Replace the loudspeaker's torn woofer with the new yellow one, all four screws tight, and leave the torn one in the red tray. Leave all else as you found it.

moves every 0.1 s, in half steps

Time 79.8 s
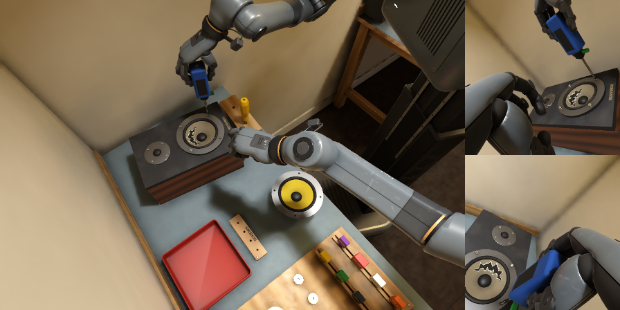C562 R463651392499600499401499484036t517522623i526574625m506575624r486568621e545643453 L492666342469594517585535460011t518473608i526435609m506456574r487459567e589613262

hold
hold
hold
hold
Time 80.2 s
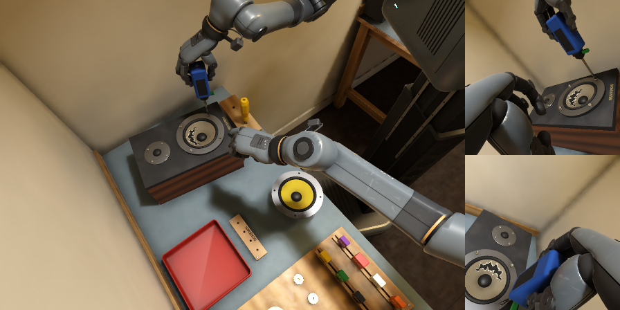C562 R463651392499600499401499484036t517522623i526574625m506575624r486568621e545643453 L492666342469594517585535460011t517473608i526435609m506456574r487459567e589613262

hold
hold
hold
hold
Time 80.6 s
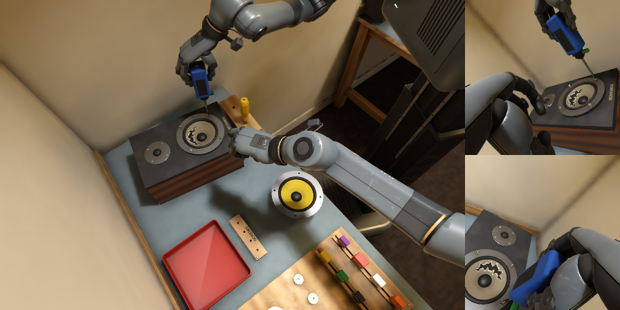C562 R463651392499600499401499484036t517522623i526574625m506575624r486568621e545643453 L492666342469594517585535460011t518473608i526435609m506456574r487459567e589613262

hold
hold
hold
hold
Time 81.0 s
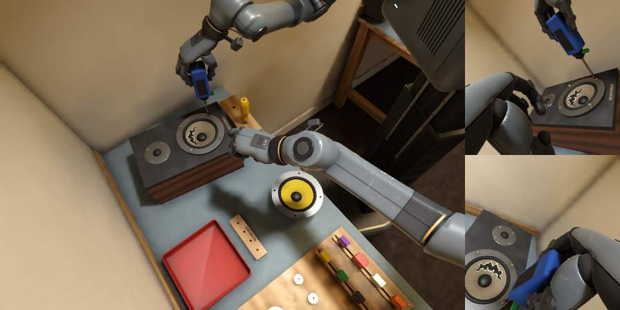C562 R463651392499600499401499484036t517522623i526574625m506575624r486568621e545643453 L492665342469594517585535460011t518473608i526435609m506456574r487459567e589613262

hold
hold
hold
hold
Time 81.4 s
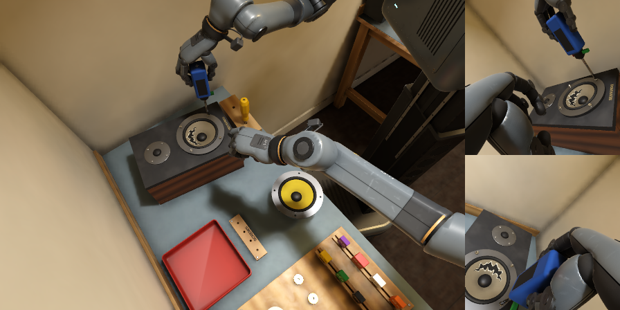C562 R463651392499600499401499484036t517522623i526574625m506575624r486568621e545643453 L492665342469594517585535460011t517473608i526435609m506456574r487459567e589613262

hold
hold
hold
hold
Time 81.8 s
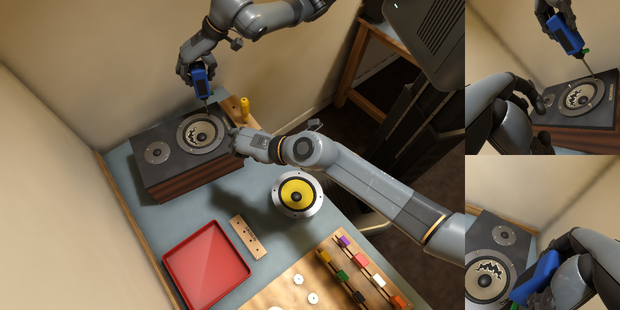C562 R463651392499600499401499484036t517522623i526574625m506575624r486568621e545643453 L492665342469594517585535460011t517473608i526435609m506456574r487459567e589613262

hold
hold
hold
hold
